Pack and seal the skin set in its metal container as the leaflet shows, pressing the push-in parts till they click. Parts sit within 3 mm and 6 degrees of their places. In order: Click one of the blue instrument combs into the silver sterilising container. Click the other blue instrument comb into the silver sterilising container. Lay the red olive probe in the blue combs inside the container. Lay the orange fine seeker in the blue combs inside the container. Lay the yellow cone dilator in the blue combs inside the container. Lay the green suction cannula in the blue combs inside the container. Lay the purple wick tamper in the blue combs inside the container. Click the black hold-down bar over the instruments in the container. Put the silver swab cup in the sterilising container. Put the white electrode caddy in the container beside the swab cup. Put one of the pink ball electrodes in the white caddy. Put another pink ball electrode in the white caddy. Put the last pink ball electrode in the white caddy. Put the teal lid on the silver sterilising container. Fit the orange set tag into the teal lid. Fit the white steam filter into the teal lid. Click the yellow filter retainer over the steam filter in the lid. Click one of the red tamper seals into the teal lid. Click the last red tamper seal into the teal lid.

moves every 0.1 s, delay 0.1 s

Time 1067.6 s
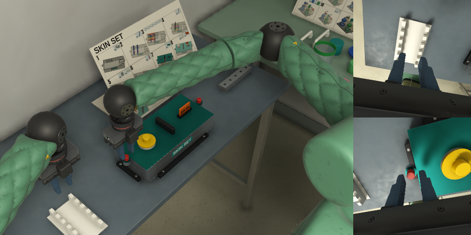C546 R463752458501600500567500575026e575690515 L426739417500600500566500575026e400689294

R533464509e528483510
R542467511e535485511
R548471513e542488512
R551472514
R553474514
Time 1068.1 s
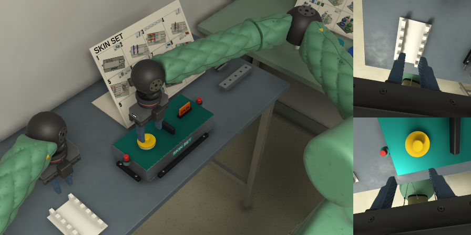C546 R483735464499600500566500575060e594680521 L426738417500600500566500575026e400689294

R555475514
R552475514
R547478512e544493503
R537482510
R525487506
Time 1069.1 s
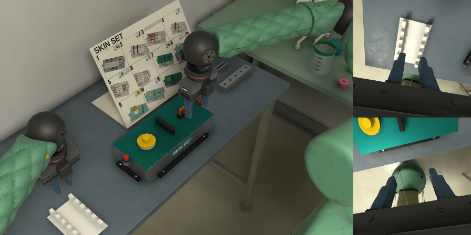C546 R514721473500600500566500575060e629674525 L426739417500600500566500575026e400689293

hold
R502498499
R502498499
hold
hold
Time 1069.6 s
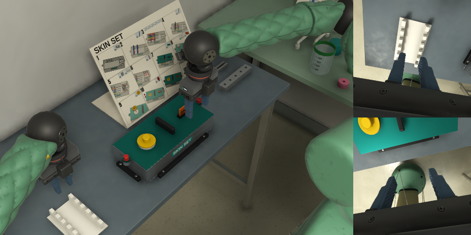C546 R514720473500600500566500575060e629674525 L426739417500600500566500575026e400689293

hold
hold
hold
hold
hold
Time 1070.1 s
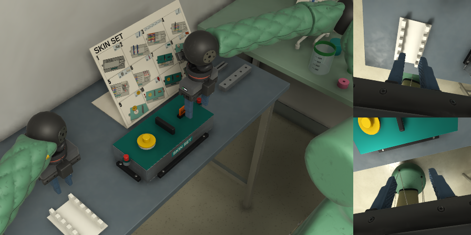C546 R514720473500600500566500575060e629674525 L426739417500600500566500575026e400689293

done
